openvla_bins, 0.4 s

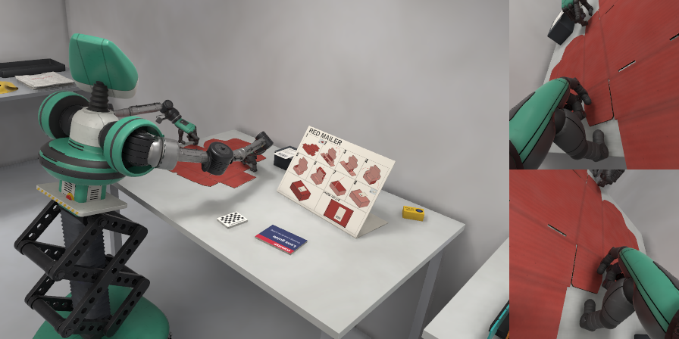R -30 -6 2063, 1 82 58, -57 -47 67, 29, tips 16 17 107, 16 78 108, 6 44 74, -10 40 66, -21 39 60. L -326 -121 2256, 10 86 51, -92 -12 38, 29, tips 16 -17 107, 16 -77 107, 6 -44 74, -10 -40 66, -21 -39 60. Base. Camera 858, 6 -91 -42

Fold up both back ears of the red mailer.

128 128 128 128 128 128 79 128 128 128 128 128 128 128 128 128 128 128 128 128 128 128 128 130 129 128 128 128 75 128 128 128 128 128 128 128 128 128 128 128 128 128 128 128 128 128 128
